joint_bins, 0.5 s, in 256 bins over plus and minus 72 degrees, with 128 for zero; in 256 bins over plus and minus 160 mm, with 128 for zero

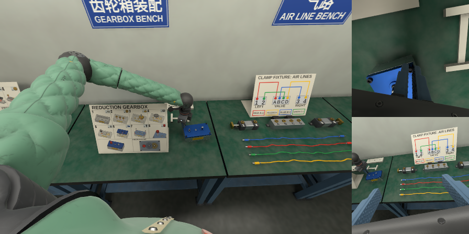R joints -14 47 68 135 -81 92 -10, 420 -583 1372, 77 40 -50, 46 -89 1, 110. L joints 84 37 -114 104 -103 64 155, 707 130 889, 0 0 -100, 99 -10 0, 9. Torso joints 836. Base. Head 16 47. Camera 137 19 1595, 65 19 -74, 28 -96 0

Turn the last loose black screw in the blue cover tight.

128 128 128 128 128 128 128 255 133 126 121 128 131 123 26 1 127 128 128 128 128 128
